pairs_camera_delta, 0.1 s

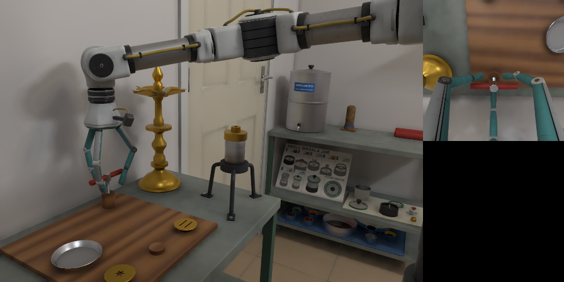R -258 104 821, -2 96 27, -87 12 -49, 50, tips 0 -33 199, 26 15 199, -26 15 199. Camera 400, 2 -96 -27

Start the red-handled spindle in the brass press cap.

position x=-1 y=+6 z=+2 rotation rx=+0.0 ry=+0.0 rz=+0.1 grip=-14 thumb thumb_x=+0 thumb_y=+4 thumb_z=+0 index index_x=-3 index_y=-2 index_z=+0 middle middle_x=+4 middle_y=-2 middle_z=-1
